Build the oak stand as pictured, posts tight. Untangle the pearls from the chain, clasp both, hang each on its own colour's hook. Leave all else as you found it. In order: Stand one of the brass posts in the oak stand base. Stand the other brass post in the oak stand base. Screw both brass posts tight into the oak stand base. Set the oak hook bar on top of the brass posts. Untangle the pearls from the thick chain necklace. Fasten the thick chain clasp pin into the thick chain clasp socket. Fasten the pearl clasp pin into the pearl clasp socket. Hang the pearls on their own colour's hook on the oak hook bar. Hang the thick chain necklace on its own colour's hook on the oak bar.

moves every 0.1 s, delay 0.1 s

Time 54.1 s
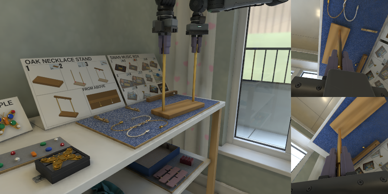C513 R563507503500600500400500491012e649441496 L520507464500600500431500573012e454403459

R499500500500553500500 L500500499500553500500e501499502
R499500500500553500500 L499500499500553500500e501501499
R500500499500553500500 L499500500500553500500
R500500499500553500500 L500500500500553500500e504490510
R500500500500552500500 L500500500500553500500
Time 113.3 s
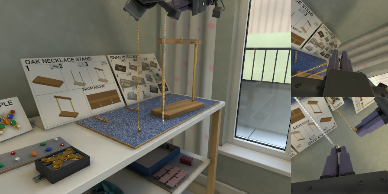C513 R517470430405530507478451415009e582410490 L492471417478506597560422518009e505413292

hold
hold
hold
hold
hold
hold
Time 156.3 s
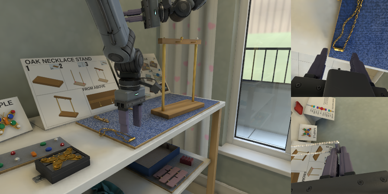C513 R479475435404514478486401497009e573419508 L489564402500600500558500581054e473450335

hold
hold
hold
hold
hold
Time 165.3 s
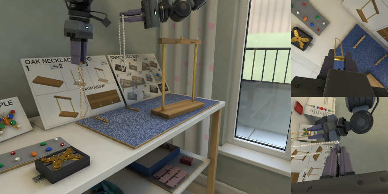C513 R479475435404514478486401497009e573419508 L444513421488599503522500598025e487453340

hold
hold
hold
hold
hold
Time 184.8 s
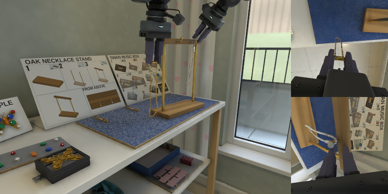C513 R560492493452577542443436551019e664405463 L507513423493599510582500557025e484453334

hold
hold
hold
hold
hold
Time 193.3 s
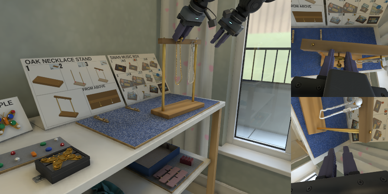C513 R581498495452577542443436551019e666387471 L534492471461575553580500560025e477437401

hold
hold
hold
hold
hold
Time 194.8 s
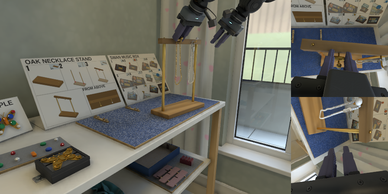C513 R581498495452577542443436551019e666387471 L534492471461575553580500560025e477437401

hold
hold
hold
L500500500500500501521
hold
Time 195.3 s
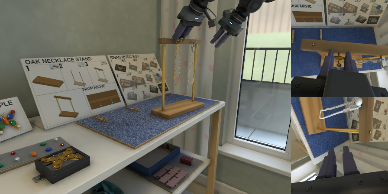C513 R581498495452577542443436551019e666387471 L534492471461575553580500560025e477437401

hold
hold
hold
hold
L501499499
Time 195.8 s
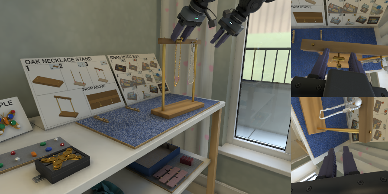C513 R581498495452577542443436551019e666387471 L534492471460575553580500560046e477437402

L502496497
L504492494
L506488491
L508485489
L510482487
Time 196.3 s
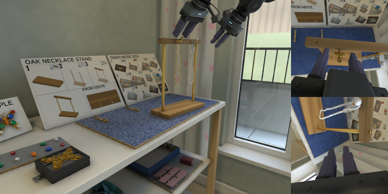C513 R581498495452577542443436551019e666387471 L537488468460575553580500560046e477437401

L512479485e507507494
L513476483e510507493
L512477485
L509483489
L505490493
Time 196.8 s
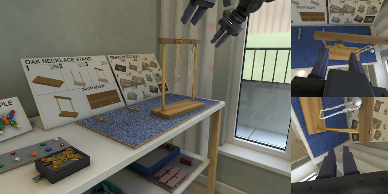C513 R581498495452577542443436551019e666387471 L543476459460575553580500560046e481440398

hold
hold
hold
hold
hold
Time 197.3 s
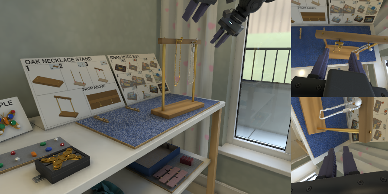C513 R581498495452577542443436551019e666387471 L544474458460575553580500560046e482441397

hold
hold
hold
hold
hold
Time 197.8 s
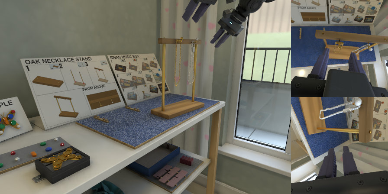C513 R581498495452577542443436551019e666387471 L544474458460575553580500560046e482441397

hold
hold
hold
hold
hold
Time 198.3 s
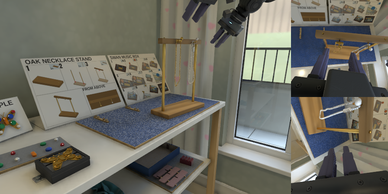C513 R581498495452577542443436551019e666387471 L544474458460575553580500560046e482441397

done
